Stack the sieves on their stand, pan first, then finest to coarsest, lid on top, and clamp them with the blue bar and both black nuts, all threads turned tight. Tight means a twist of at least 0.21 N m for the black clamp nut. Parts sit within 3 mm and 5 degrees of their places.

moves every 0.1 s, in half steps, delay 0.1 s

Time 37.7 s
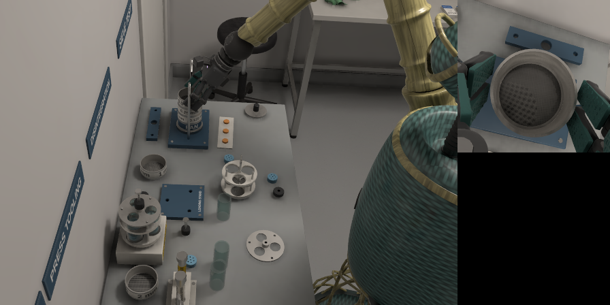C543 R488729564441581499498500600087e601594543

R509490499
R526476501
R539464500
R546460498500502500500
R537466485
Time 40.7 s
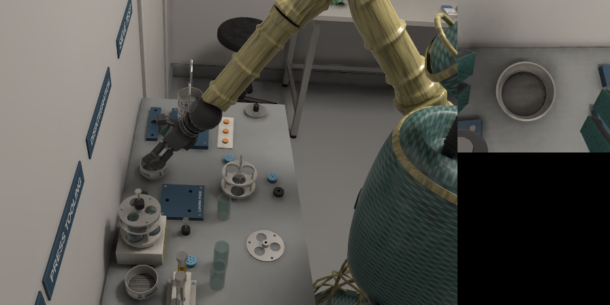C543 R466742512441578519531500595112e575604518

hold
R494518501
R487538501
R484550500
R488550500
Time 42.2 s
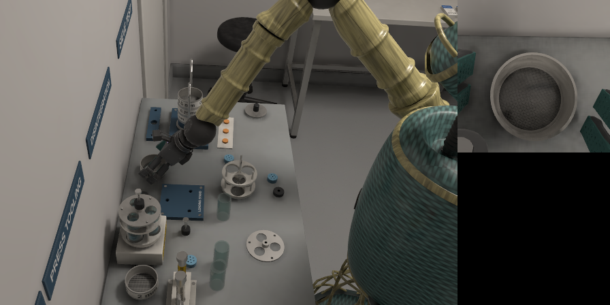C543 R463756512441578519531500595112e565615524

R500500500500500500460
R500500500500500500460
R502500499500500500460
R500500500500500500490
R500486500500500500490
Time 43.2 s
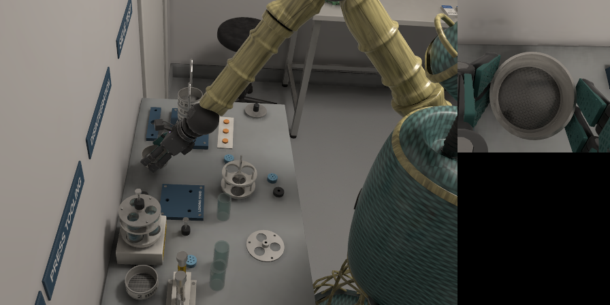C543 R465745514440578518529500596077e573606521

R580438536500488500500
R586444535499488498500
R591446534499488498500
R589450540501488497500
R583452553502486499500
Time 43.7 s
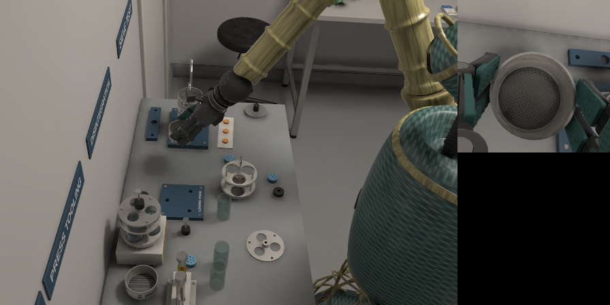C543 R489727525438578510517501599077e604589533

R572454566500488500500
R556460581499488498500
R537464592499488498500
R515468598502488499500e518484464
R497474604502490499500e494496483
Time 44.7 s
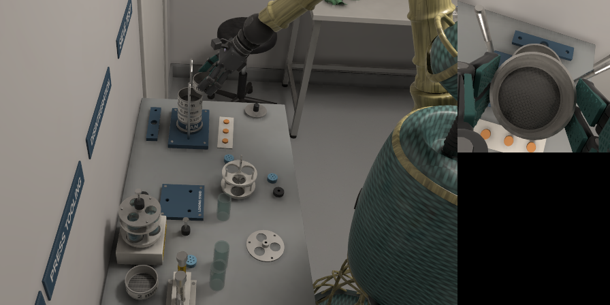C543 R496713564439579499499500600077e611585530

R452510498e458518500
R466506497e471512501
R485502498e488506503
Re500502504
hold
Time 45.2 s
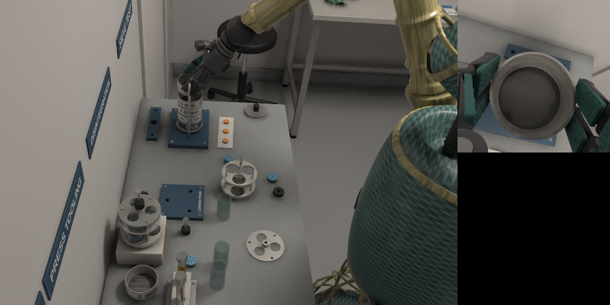C543 R487715564438579499499500600077e604588529

hold
R499510498498500501500
R502520499
R503522501
R500516500
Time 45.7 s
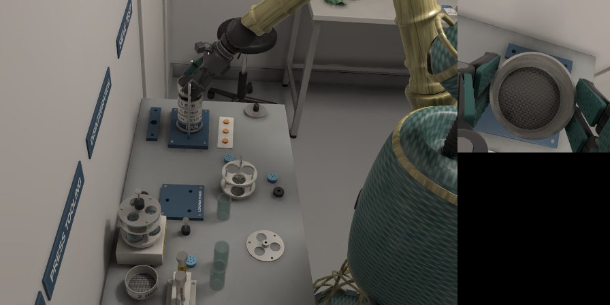C543 R487717563438578499499501600077e605589534

R499514498
R499514498
R500508500
hold
hold
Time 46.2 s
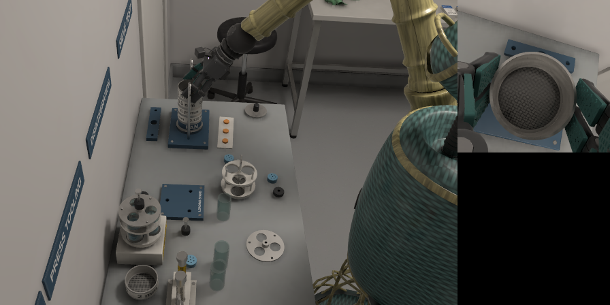C543 R487721564438578499499501600077e604591539

R500502500500500500510
R500502500500498500506
hold
hold
R502496499
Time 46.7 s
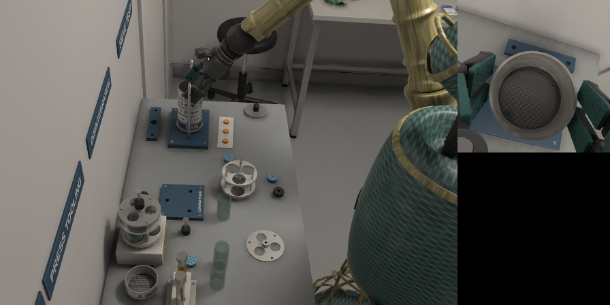C543 R487721564438578498498500600083e604591539

R516484500
R532472499
R544464499
R550466498500498500500
R558472496500494500500
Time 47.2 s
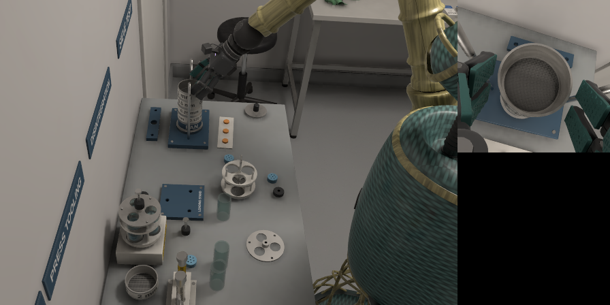C543 R495715564438578498498500600083e614586535

R563476488498488501500
R559480467498482501500
R549486442500480500500
R535490418500482500500
R522492405501484502517
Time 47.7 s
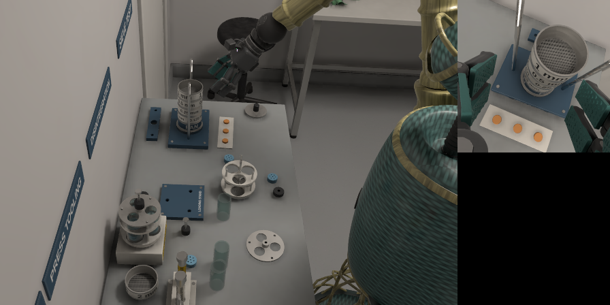C543 R510710554437577490484500599083e630581537

R517494408501484502500
R514496415498484501500
R510498431498488501500
R507498454500492500500
R504500476499494498500
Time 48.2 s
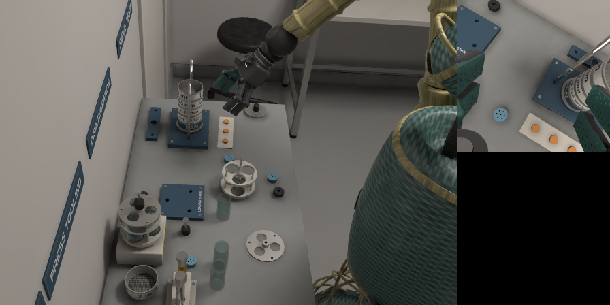C543 R514709533438577483472499596100e635580535

hold
hold
hold
hold
R498500497
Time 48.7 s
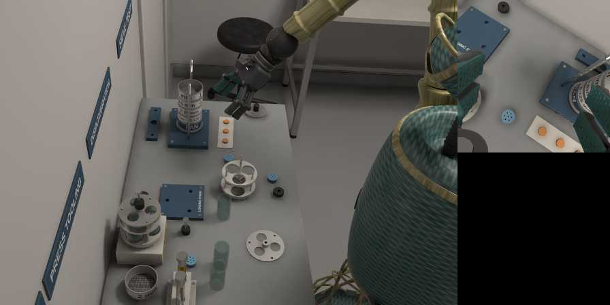C543 R514709531439577481470500596100e635580534

R492502491501498502500e494502506
R484506481e487506513
R478510471502496503500e482510520
R475512462503494505500e476514526
R469514453503492505500
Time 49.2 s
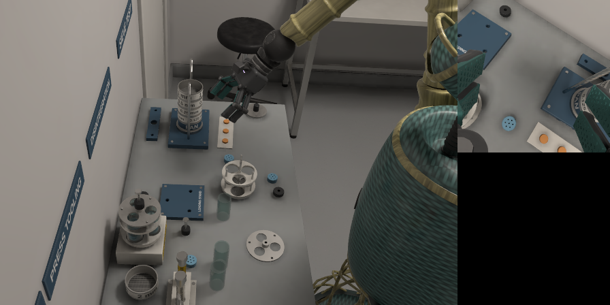C543 R511710527438576481469499595100e632581536

R467516445503492505500
R466516439503492505500
R469514432502490503500
R472514426504490502500e453532542
R473512420504490502500e453540558
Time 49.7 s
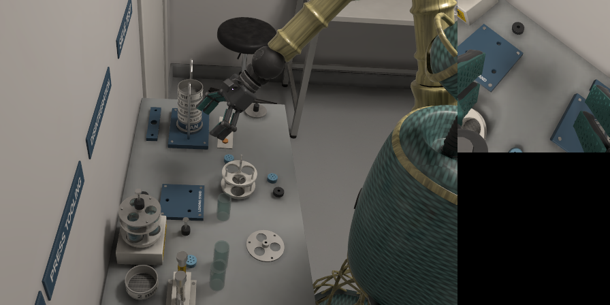C543 R502714512437574478462495592100e622587546

R480510424503490501500e454548567
R485506425502490499500e454552567
R493500422503488498500e455554564
R499496424502488496500e457554561
R506492431501488495500e460556557
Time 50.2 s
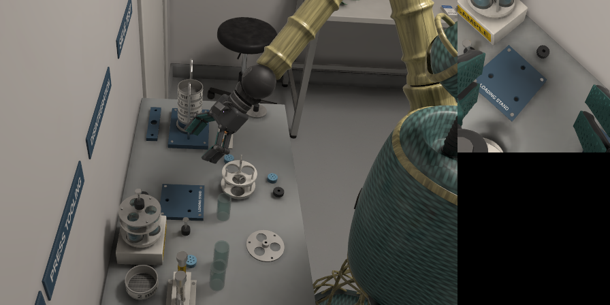C543 R497716489440576475452491587100e606601563

R511490437500486493500e463558555
R517486443501486490500e466558553
R520482448501486490500e470556548
R523480456499486491500e473554544
R524480462499486491500e478550541
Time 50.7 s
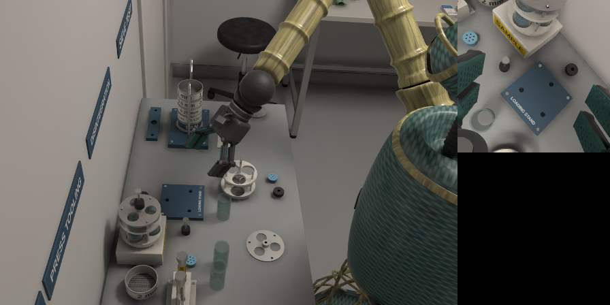C543 R501713474448581471443493582100e599613574

R524480469499486491500e479548536
R522480475499488491500e484542531
R521482480498488492500e488536526
R517484485499490494500e490530522
R513488490500492496500e493522516
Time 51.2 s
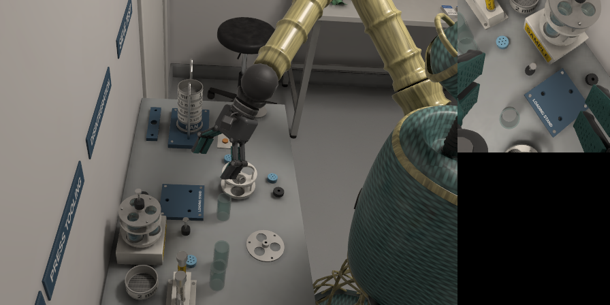C543 R507708466459584465433498574100e594624582

R508492493e495514510
R504496495499498498500e499508505
Re499502503
hold
R500500500
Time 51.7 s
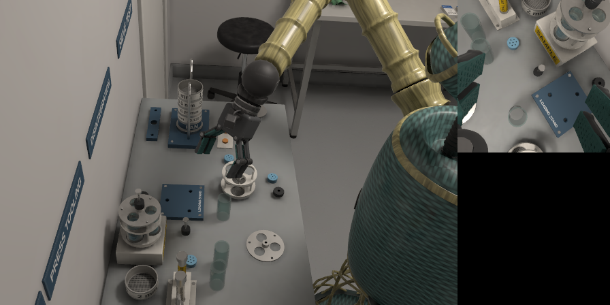C543 R509706465462585463430500572100e593628585

hold
R494504490502498499500
R484512470504492500500
R471518443510486497500
R463518422515480493500
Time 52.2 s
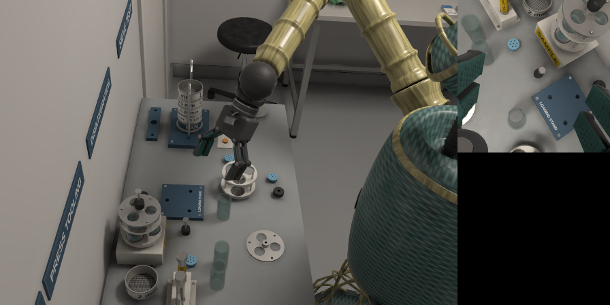C543 R508707462463586463428499570100e590628582

R455514410516476492500
R450510409519472493500
R445508416519472493500
R441508421519472493500
R437512426519470493500
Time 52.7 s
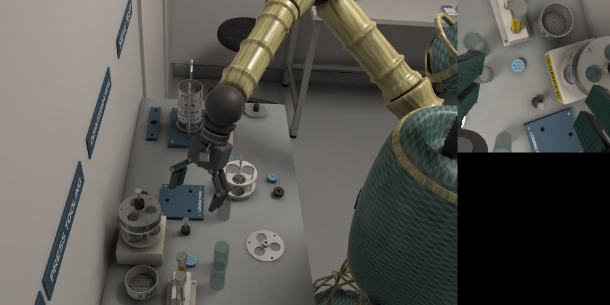C543 R495710440477593471414495551100e566631559

R436518431519472493500
R434528437519472493500
R433536440519472493500
R436552447519472493500
R440568454517472494500
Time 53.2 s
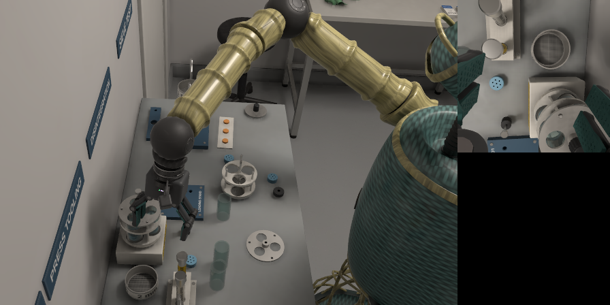C543 R477717421492598485403496525100e546643530

R452582466517474494500
R469590479516476495500
R484582489512482497500
R495564499507490500500e490522476
R498538501e497508490
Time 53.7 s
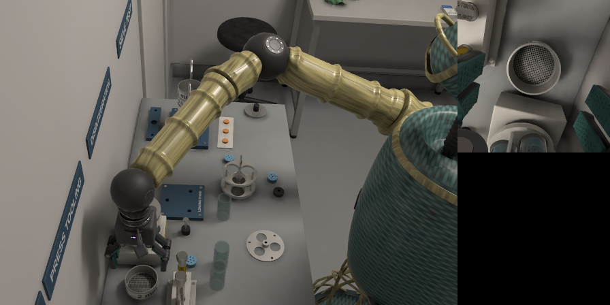C543 R466740413501600499400501500100e535659508

R499514503e498504501
hold
hold
hold
R503520498
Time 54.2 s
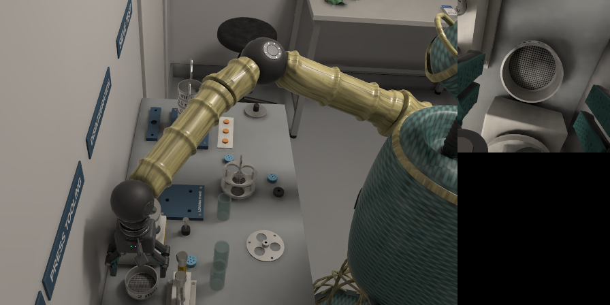C543 R466743413500600500400500500100e535660509

R503542498
R503554498
R502552499
R502546499
R500536500
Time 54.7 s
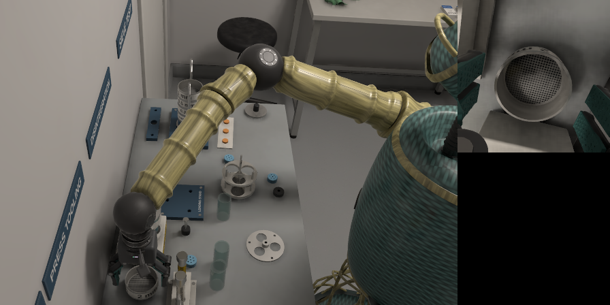C543 R467754413500600500400500500100e533666508

R500520500
hold
hold
hold
R500500500500500500460
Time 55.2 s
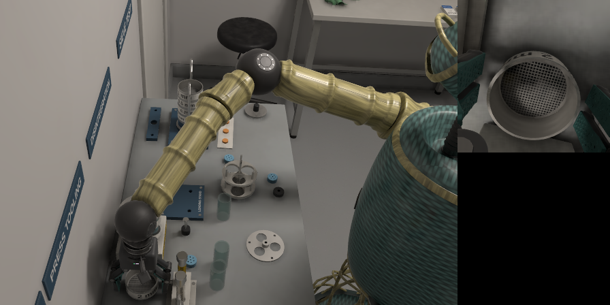C543 R467758413500600500400500500100e532668508

R500500500500500500460
R500500500500500500460
R500500500500500500460
R500500500500500500490
R500500500500500500490
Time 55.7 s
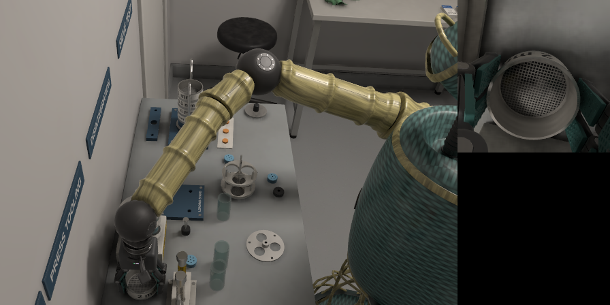C543 R467758413500600500400500500076e532668508

R500496500500500500490
R500476500
R502452499
R501426497
R502408496
R505396501e520444502
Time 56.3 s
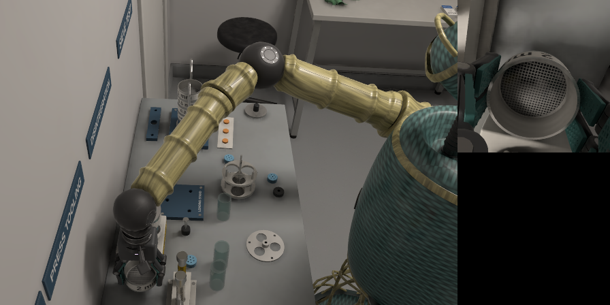C543 R467746412500600500400500500076e534663509

R512392509
R519394524
R526400536
R531410551
R537418562
